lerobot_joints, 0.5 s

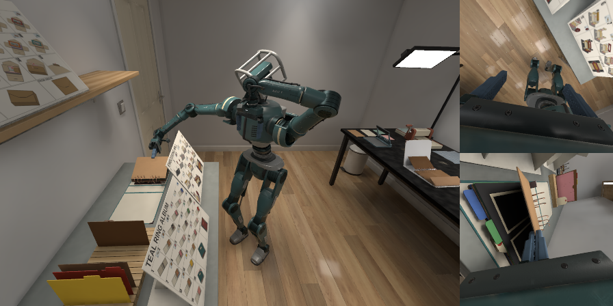R joints 72 69 -112 53 12 63 -28, 519 -478 928, 60 70 -37, 25 28 93, 0. L joints 152 42 -111 112 139 -97 64, 313 163 1270, 0 0 -100, 0 -100 0, 110. Torso joints 441. Base. Camera 972 727 1649, -60 -62 -50, -73 69 2
{"right_j1.pos": 71.9, "right_j2.pos": 69.4, "right_j3.pos": -112.2, "right_j4.pos": 52.6, "right_j5.pos": 11.9, "right_j6.pos": 62.9, "right_j7.pos": -28.4, "right_grip.pos": 0, "left_j1.pos": 151.8, "left_j2.pos": 42.2, "left_j3.pos": -110.7, "left_j4.pos": 111.6, "left_j5.pos": 139.0, "left_j6.pos": -96.8, "left_j7.pos": 64.0, "left_grip.pos": 100, "t1.pos": 441.4, "forward.pos": 0.0, "left.pos": 0.0, "turn_left.pos": 0.0}

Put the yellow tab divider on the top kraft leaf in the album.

{"right_j1.pos": 71.7, "right_j2.pos": 69.3, "right_j3.pos": -112.1, "right_j4.pos": 52.4, "right_j5.pos": 12.0, "right_j6.pos": 63.1, "right_j7.pos": -28.4, "right_grip.pos": 11, "left_j1.pos": 151.8, "left_j2.pos": 42.2, "left_j3.pos": -110.7, "left_j4.pos": 111.6, "left_j5.pos": 139.0, "left_j6.pos": -96.8, "left_j7.pos": 64.0, "left_grip.pos": 100, "t1.pos": 441.4, "forward.pos": 0.2, "left.pos": 0.2, "turn_left.pos": 0.0}
